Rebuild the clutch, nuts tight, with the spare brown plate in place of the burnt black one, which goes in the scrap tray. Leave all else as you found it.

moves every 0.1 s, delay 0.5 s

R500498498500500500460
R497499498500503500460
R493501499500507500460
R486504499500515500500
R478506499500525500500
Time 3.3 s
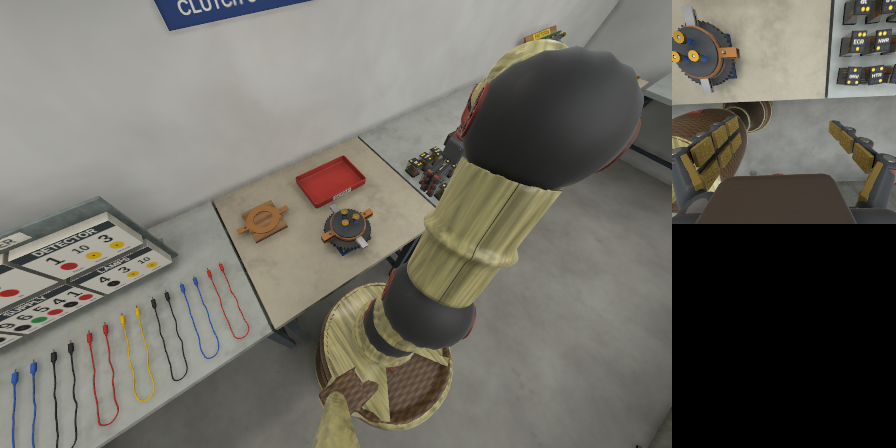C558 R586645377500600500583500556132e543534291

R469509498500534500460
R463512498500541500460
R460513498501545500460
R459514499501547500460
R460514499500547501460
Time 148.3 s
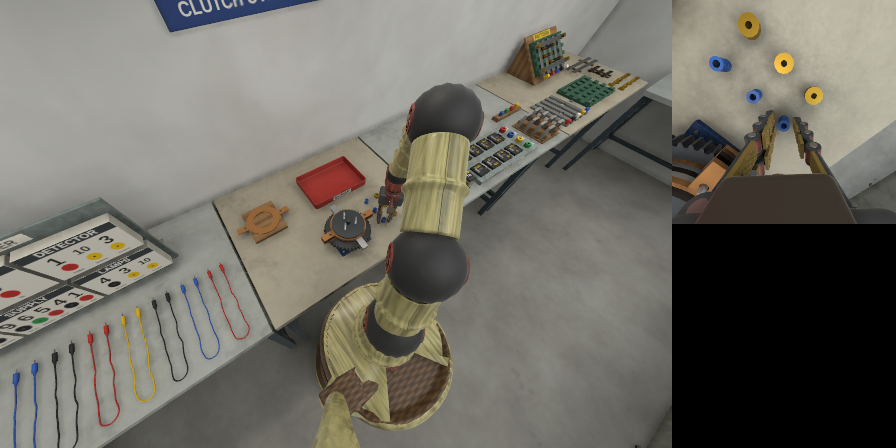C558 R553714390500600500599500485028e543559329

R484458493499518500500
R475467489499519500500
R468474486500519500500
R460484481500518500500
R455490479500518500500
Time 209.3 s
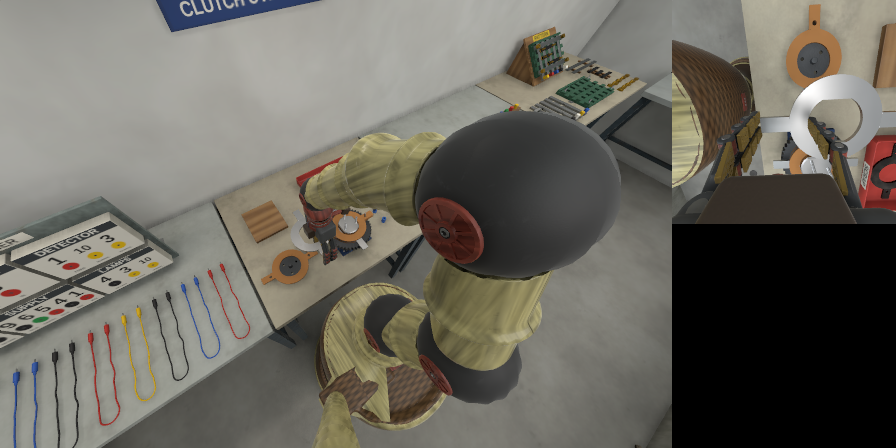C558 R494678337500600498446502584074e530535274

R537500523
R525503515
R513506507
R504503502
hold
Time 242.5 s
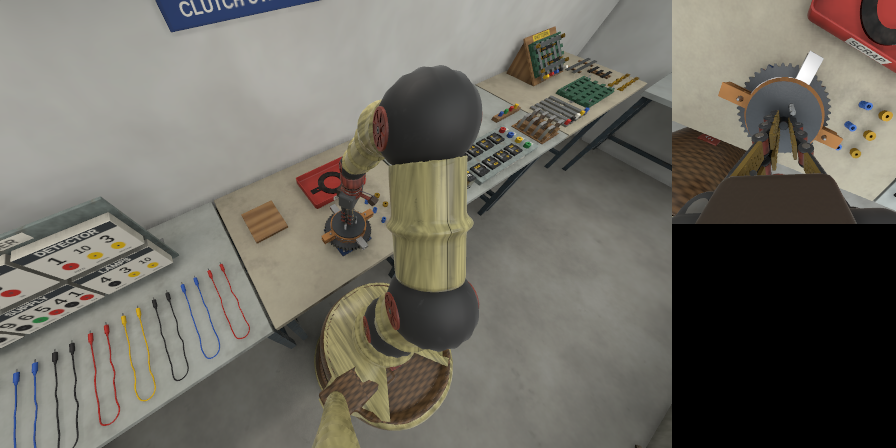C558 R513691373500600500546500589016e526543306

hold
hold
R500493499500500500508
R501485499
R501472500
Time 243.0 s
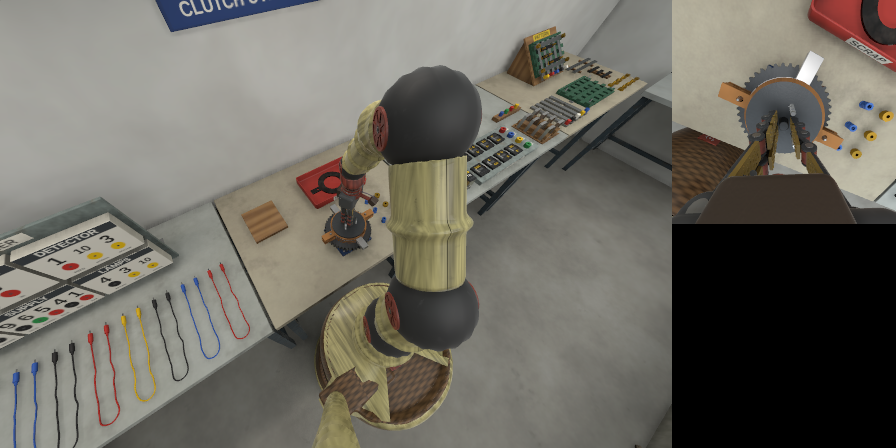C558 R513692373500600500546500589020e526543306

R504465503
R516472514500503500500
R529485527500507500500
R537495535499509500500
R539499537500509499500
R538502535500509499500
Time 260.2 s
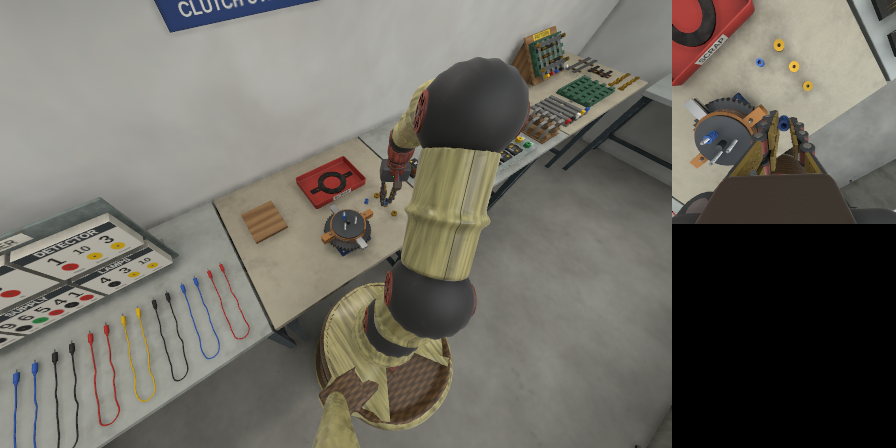C558 R545677386501600500600499495016e535541303

R459502476499503501500
R473506484500502501500
R487509491
R496507497
hold
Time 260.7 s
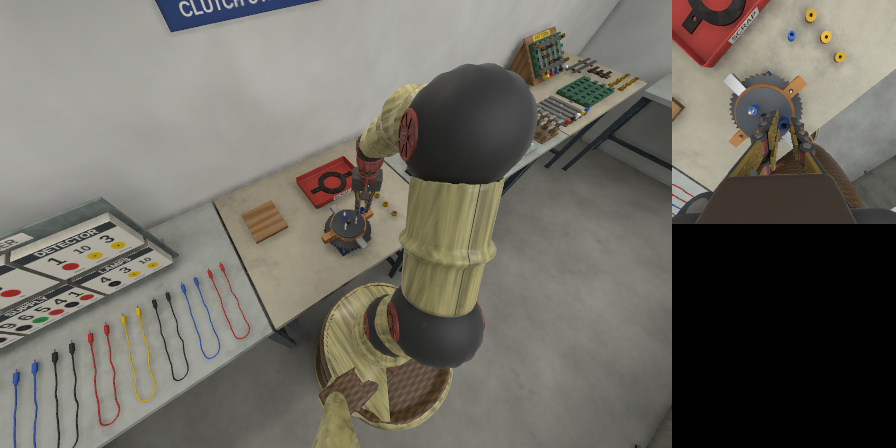C558 R522675373501600501599499488016e530538294

hold
hold
R501501498
R501504498
R501507499
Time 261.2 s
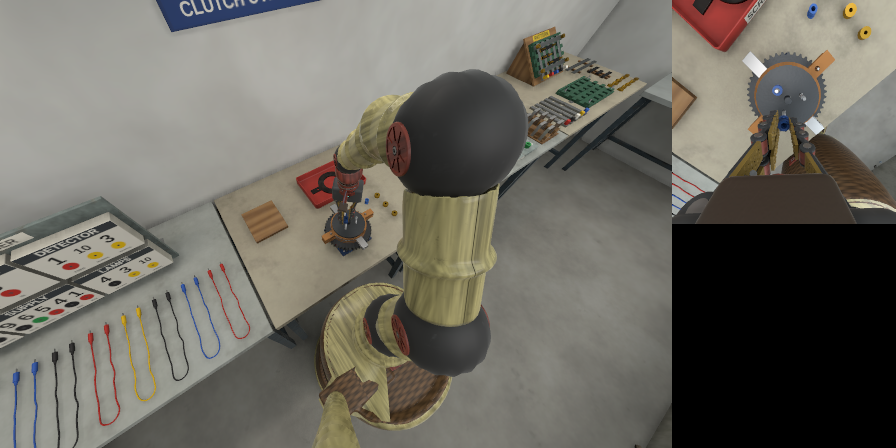C558 R509679366500600500599500485016e527538292

R501507500
R501510499
R501513498
R500515499
R500515499
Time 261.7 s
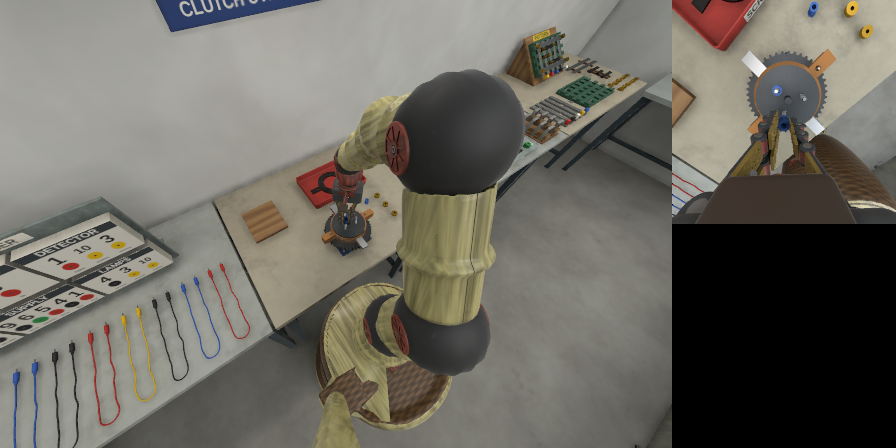C558 R509680366500600500599500485016e527539293

R500512499
R501508499
R501503499
R501500499
hold
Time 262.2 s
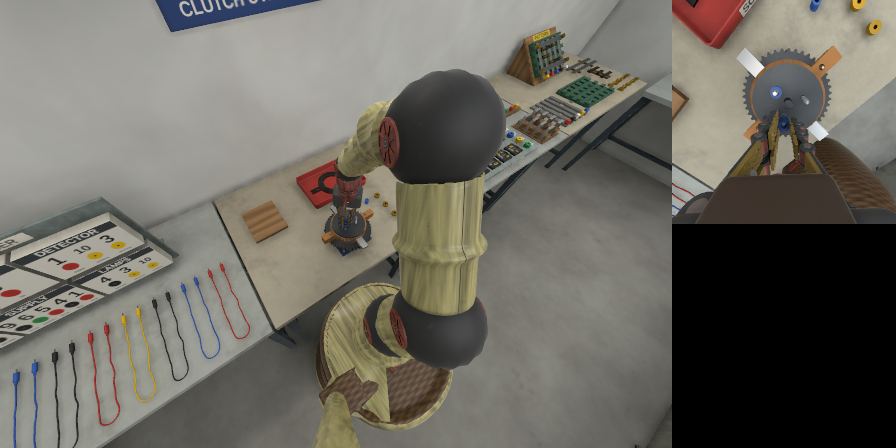C558 R509687366500600500599500485016e526541299

hold
R500499499500500500511
hold
hold
R501499499
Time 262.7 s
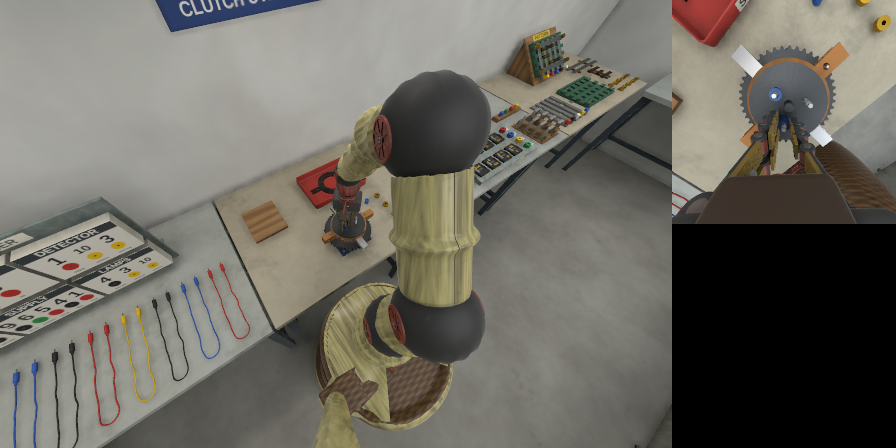C558 R510691366500600500599500485016e525542300

hold
hold
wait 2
R500492499
R501484500
R502472502500501500500
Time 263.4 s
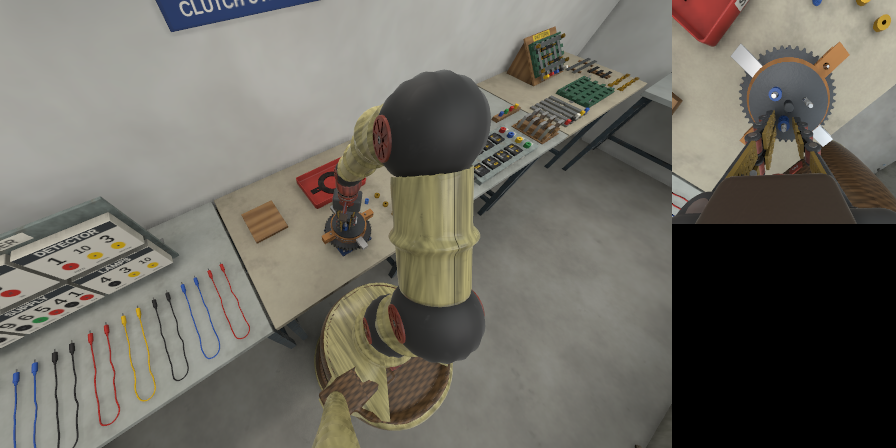C558 R510691366500600500599500485027e525542300

R505466506500503500500
R512473522500508500500
R520488538499512500500
R525498547499515500500
R526500548500516500500
R527499546501516500500
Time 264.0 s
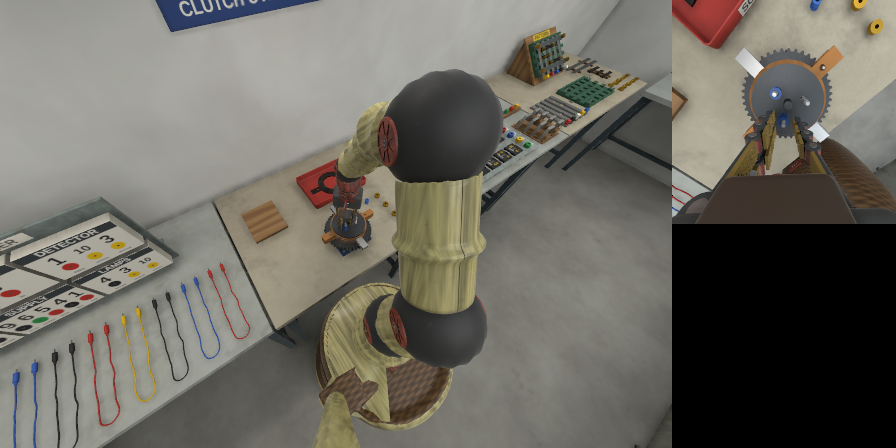C558 R510685366500600500599500485027e526540296

R526498545501515499500
R525502544501516499500
R524507544501517499500
R521516539501518499500
R517525532501519499500
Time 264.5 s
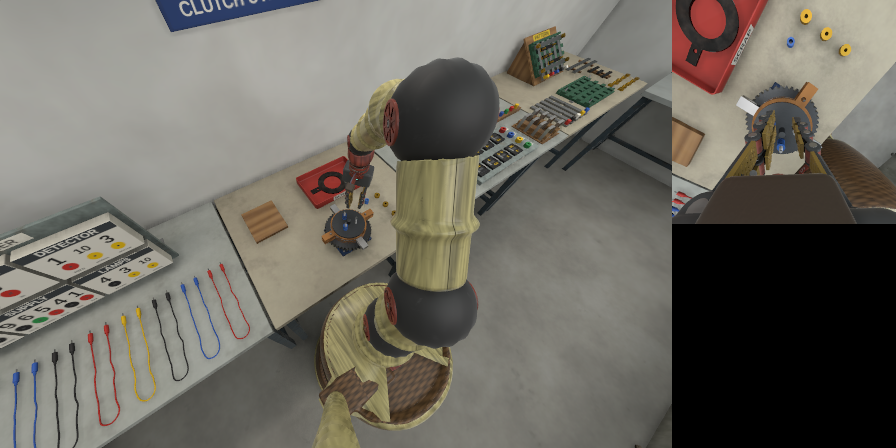C558 R521678388499600499592500461027e529543309

R512536522501519499500
R508543513501518500500
R504545505502515500500
R501541500502511499500
R499529498501506499500
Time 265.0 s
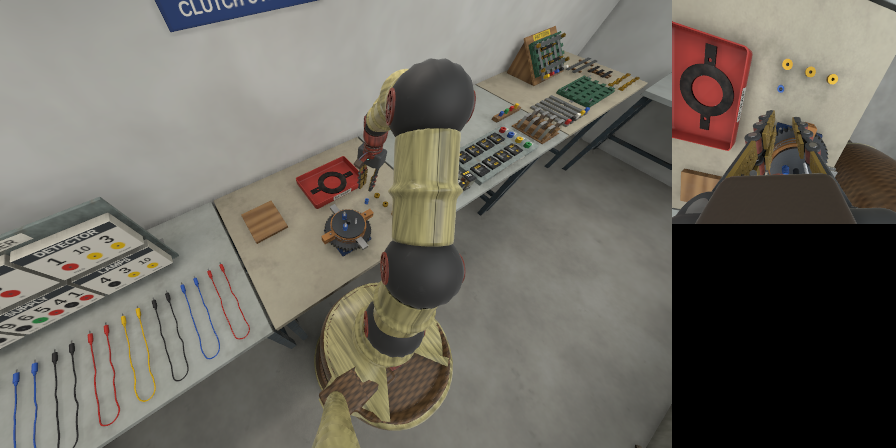C558 R533683411500600499576499435027e533553329

R499518498
R500507499
hold
hold
hold
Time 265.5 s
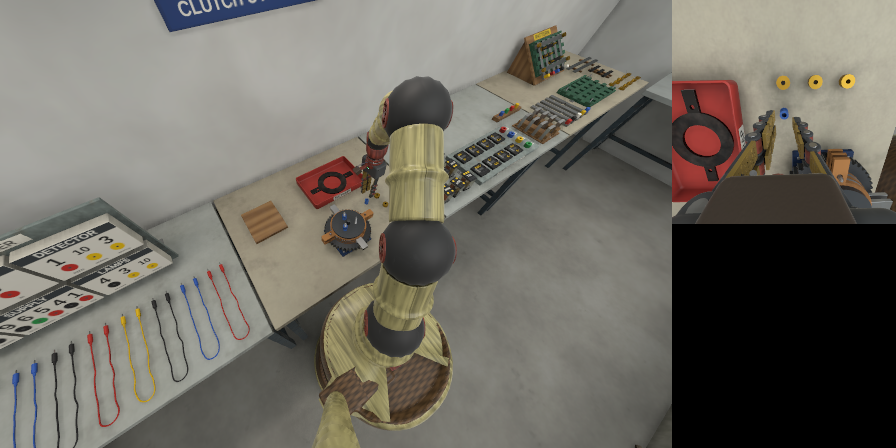C558 R536705416500600499555499417028e534564341

R499498499
hold
hold
hold
hold
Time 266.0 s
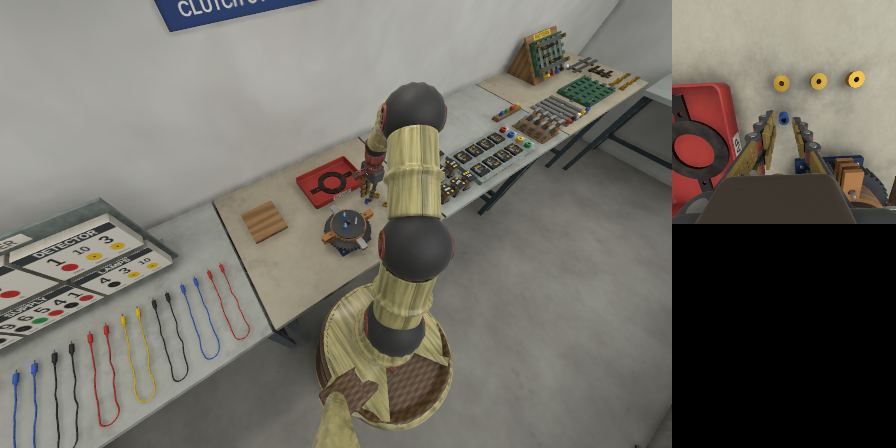C558 R536709416500600500555500416027e534565342

hold
hold
R500498498
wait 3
R499501498
R499505498
R500509498
R500511499
R500510499
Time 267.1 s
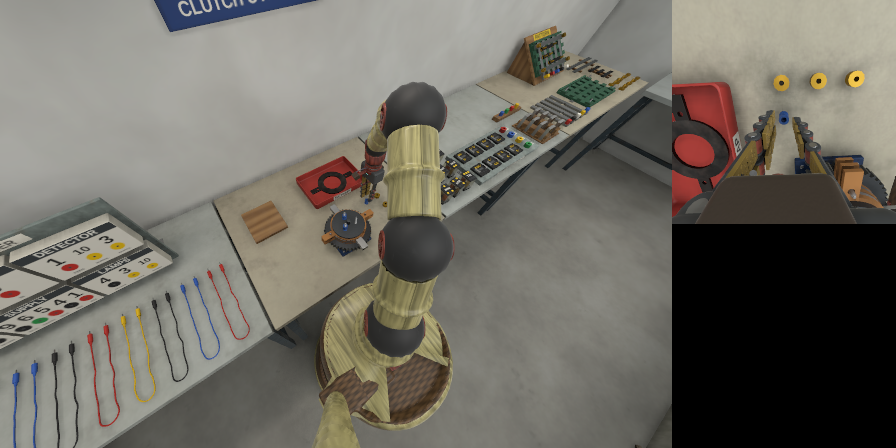C558 R536709416500600500555500416028e534565342

R500507498
R500503498
hold
hold
hold
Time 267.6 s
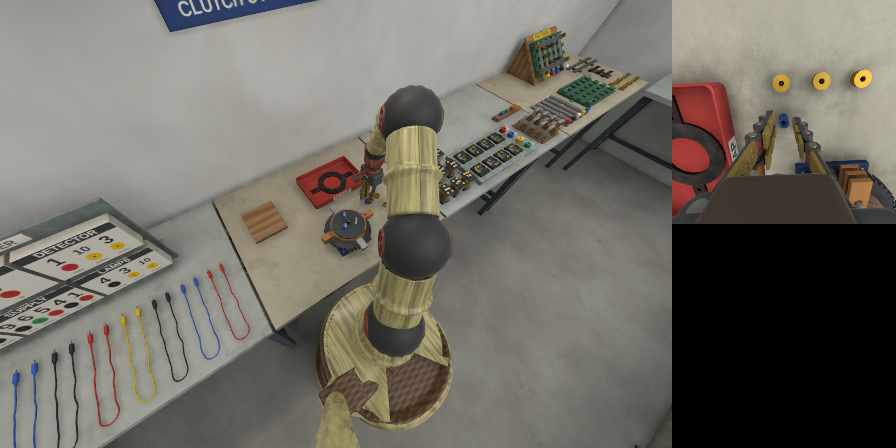C558 R536714416500600499555499416027e534568344

R499498499501500500485
hold
hold
hold
hold
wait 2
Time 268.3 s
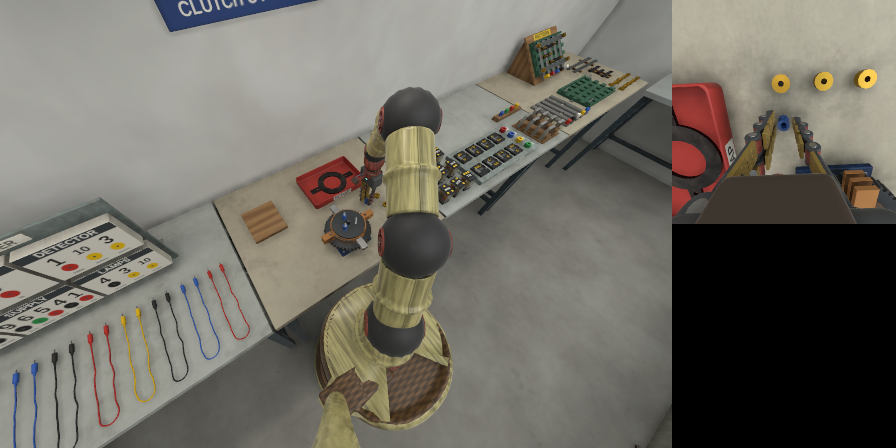C558 R536715416500600500555500416028e534569344

R500498498500500500495
hold
hold
R500498499
hold
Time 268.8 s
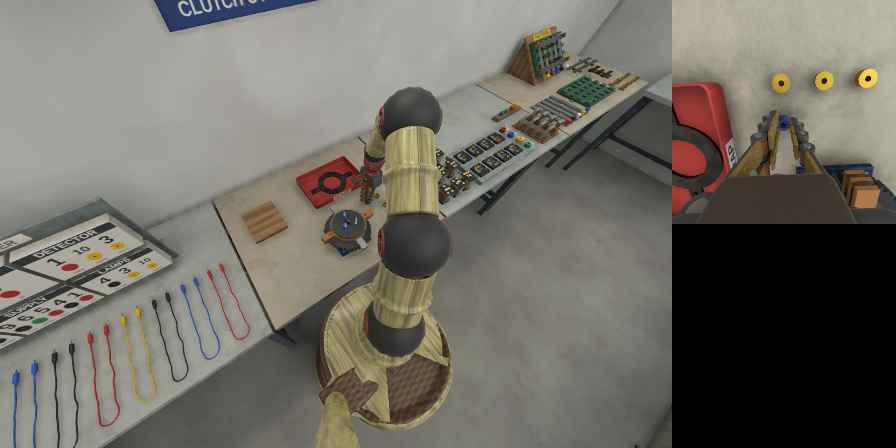C558 R536715416500600500555500416016e534569344

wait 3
R500492499
R500483499500501500500
R500469499500504500500
R500458498500508500500
R500449499500512500500
R499446498499515500500
R497446494499517500500
R495450488500518500500
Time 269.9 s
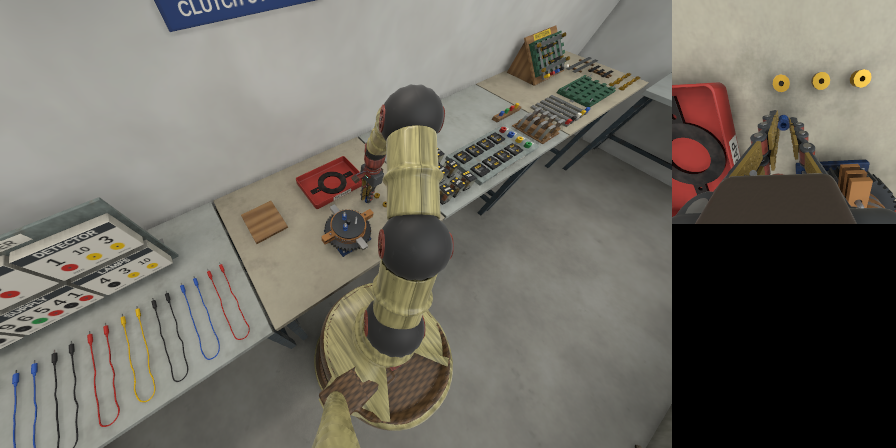C558 R536711415500600500554500416016e534567343

R491461476500519500500
R486473463499519500500
R483486454499518500500
R481494450499517500500
R480499448499517500500
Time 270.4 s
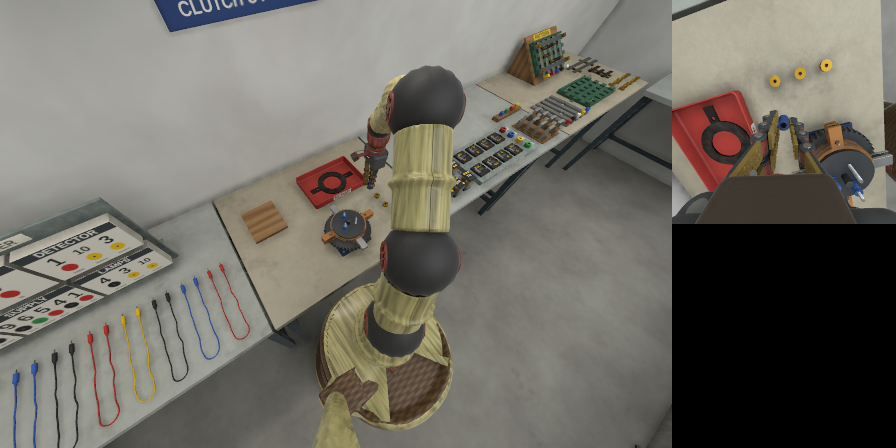C558 R535682413500600501528501404016e533552327

R480499449500516500500
R482499451499515501500
R485501457499513501500
R490505472499509500500
R495509486499504500500
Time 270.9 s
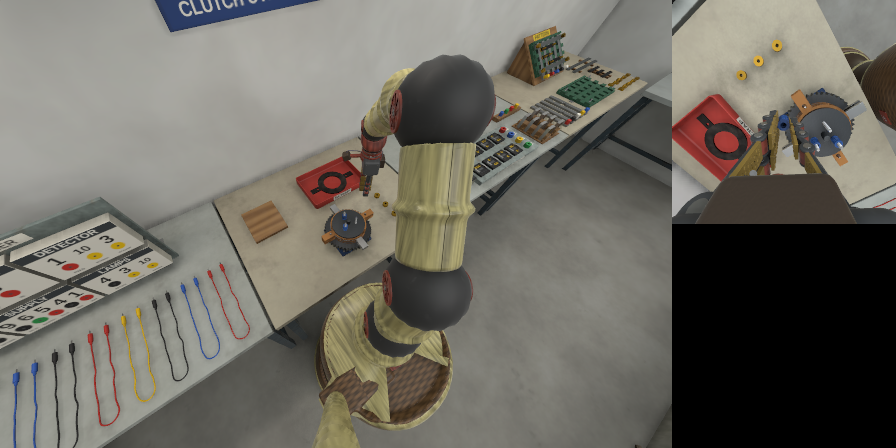C558 R526675391501600501494501400016e530542308

R498507496
hold
hold
hold
R501501498
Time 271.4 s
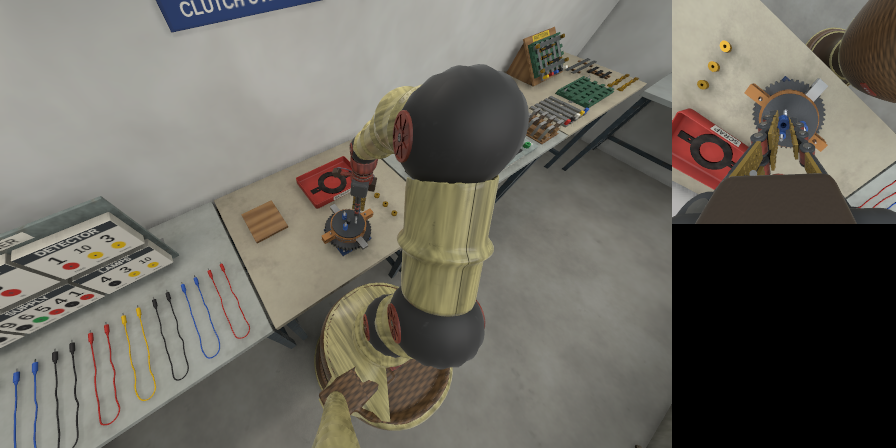C558 R520678374501600500475500403016e529539297

R500504498
R500506499
R500507499
R501510499
R501513498
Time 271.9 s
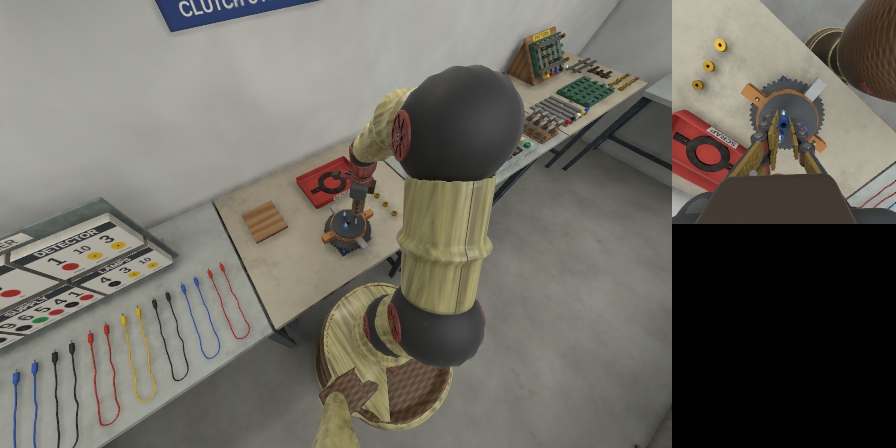C558 R520679373500600500475500403016e529539296

R500515498
R500516498
R500513498
R501508498
R501503498
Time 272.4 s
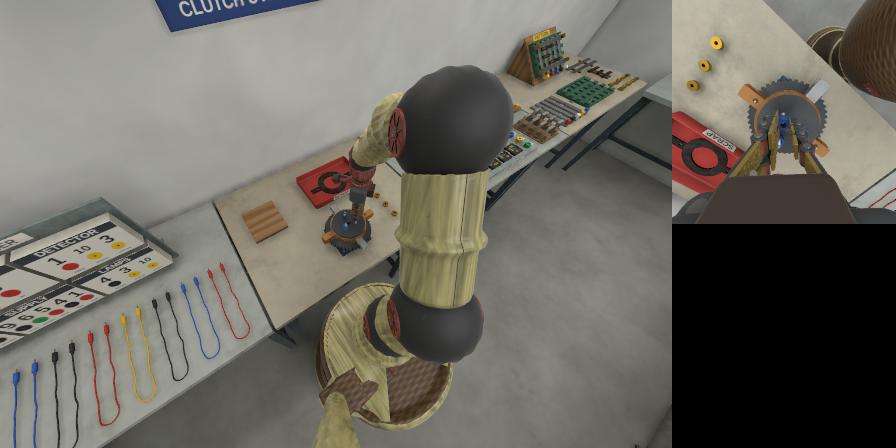C558 R520685373500600500475500403016e529541300

hold
hold
R500499498500501500511
hold
R500499498500500500500
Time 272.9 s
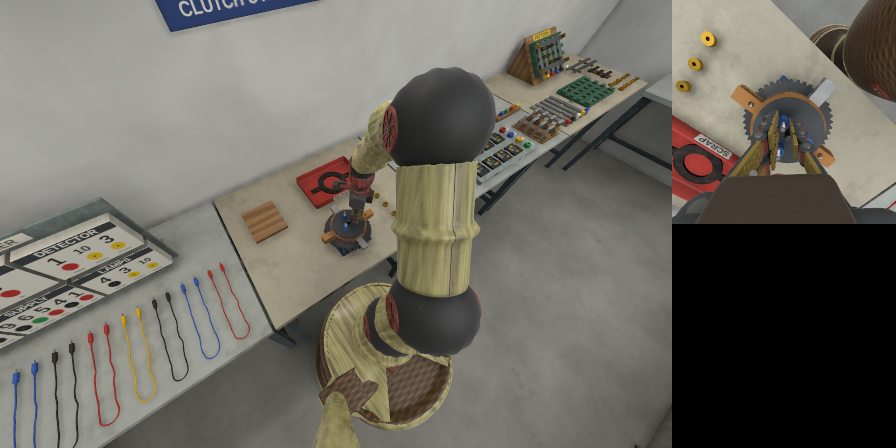C558 R520691373500600500475500403016e528543304

hold
hold
R500498500
hold
hold
hold
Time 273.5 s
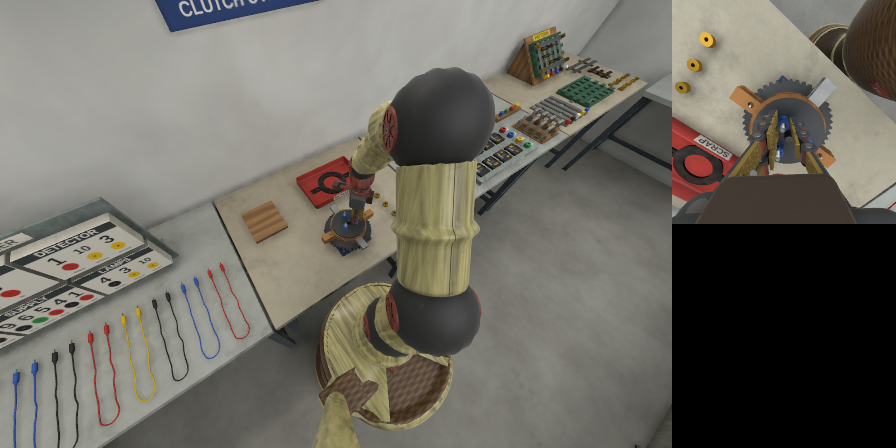C558 R520691372500600500474500403026e528543304

hold
R500492499500500500505
R501483499
R503470502500496500500
R508464507500490500500
R520474520500476500500
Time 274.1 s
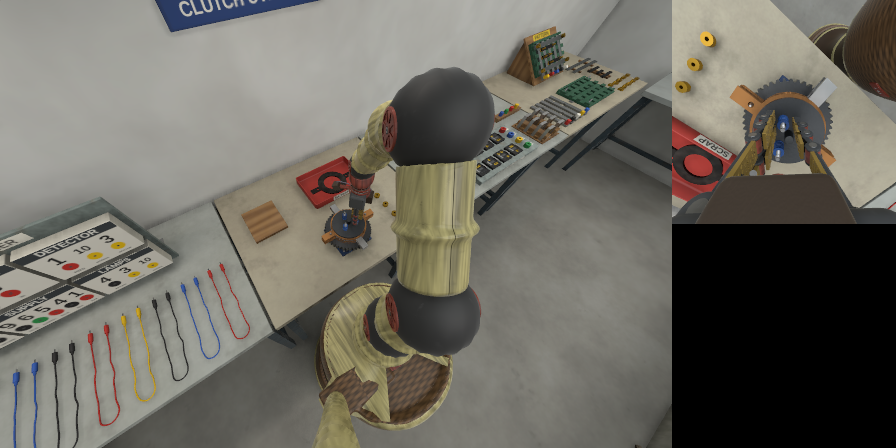C558 R520691373500600500475500403027e528543304

R532490532500462500500
R539499540500455500500
R540500541500453500500
R540499540500453500500
R540499538501453500500
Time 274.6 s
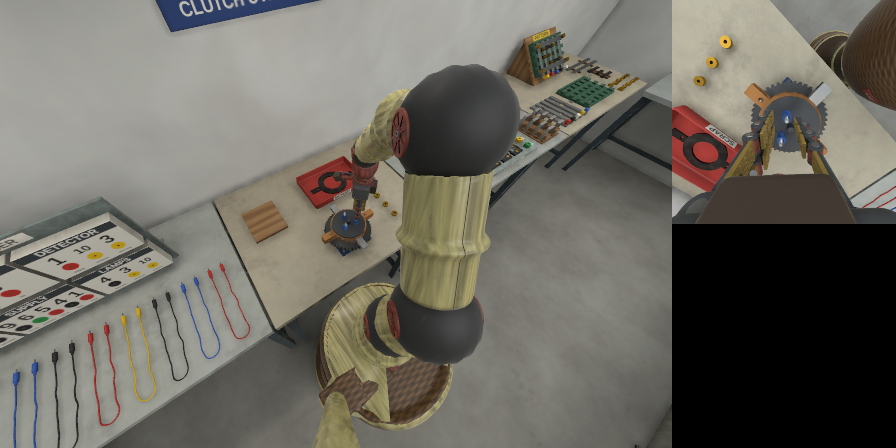C558 R522679375500600500485500401032e530540298

R537503536501452500500
R534508532501451499500
R527518527501450499500
R520527520501450499500
R512538511501451500500
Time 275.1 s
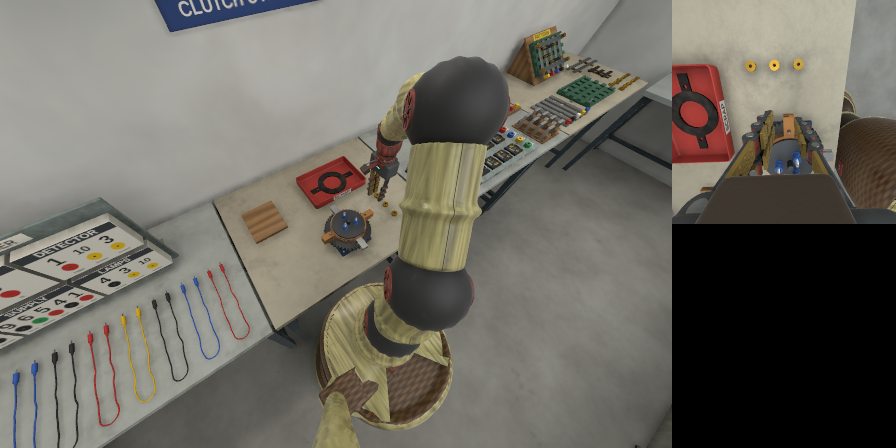C558 R544678398499600499570500428032e537545315

R506545505502453500500
R502545500502460500500
R500539498501470499500
R499529497501483499500
R499518498
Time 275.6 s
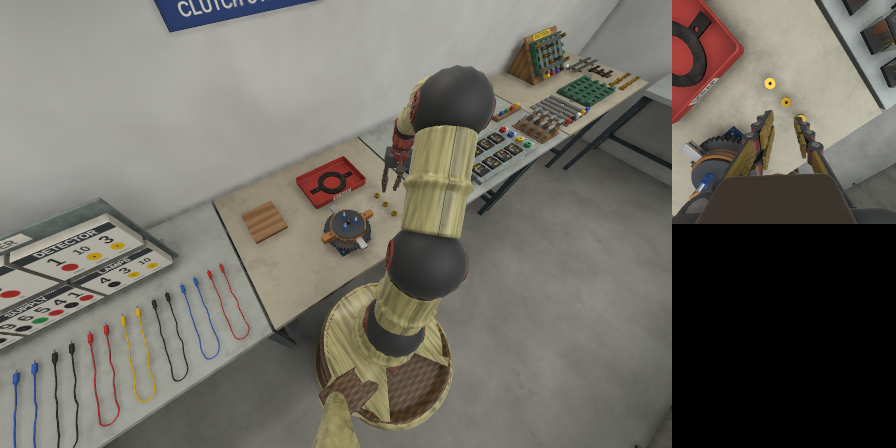C558 R557688411499600499600501502032e542553328

R499507498
hold
hold
hold
R500499499
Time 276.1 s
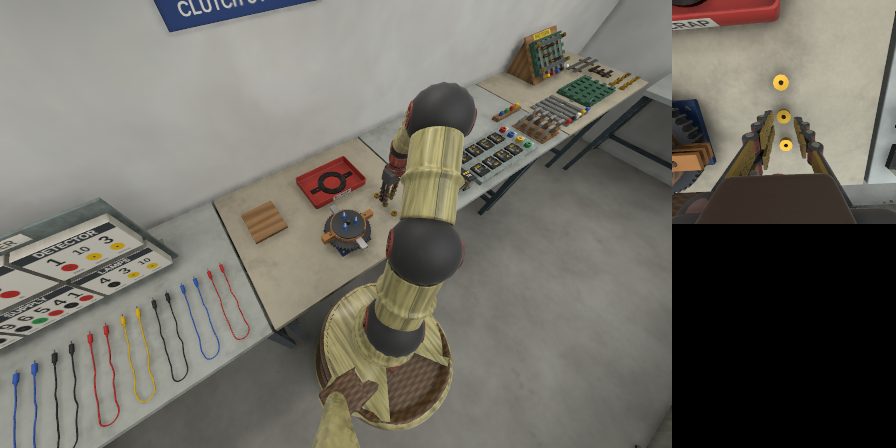C558 R558709412500600500584500554032e545564339

hold
hold
hold
R499501499
R499504499
R500509499
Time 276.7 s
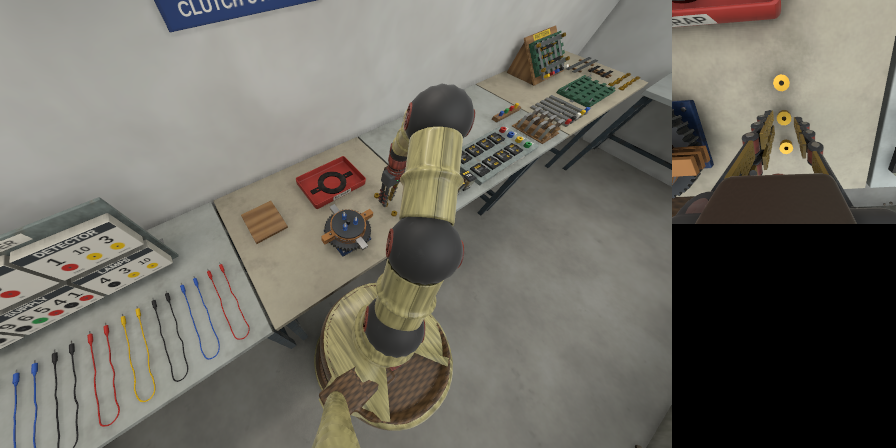C558 R558710412500600500585500553032e545565340

R500512499
R500511499
R500506499
R499502498
hold
hold
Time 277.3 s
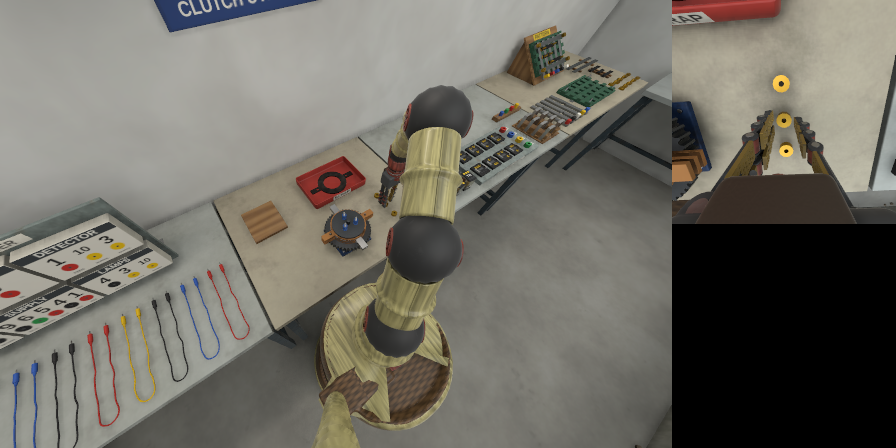C558 R558712412500600500585500553032e545567341

R500498499
R500498499500500500486
hold
hold
hold
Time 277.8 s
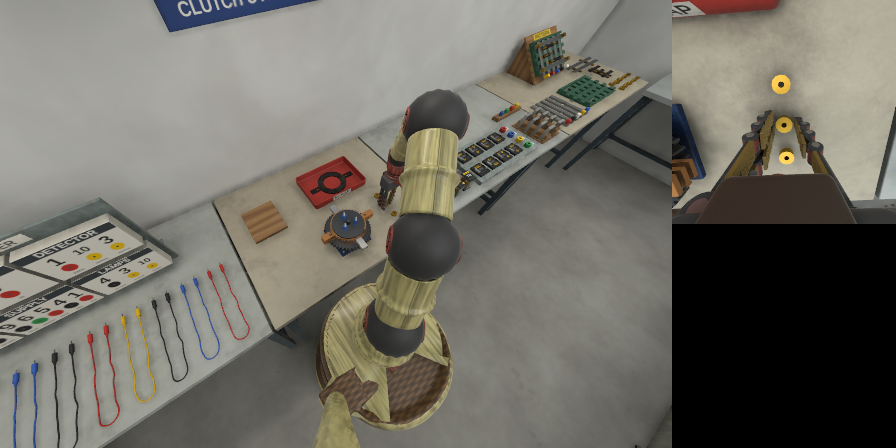C558 R557716412500600500585500553032e545569343

hold
hold
hold
hold
R500498499500500500490
hold
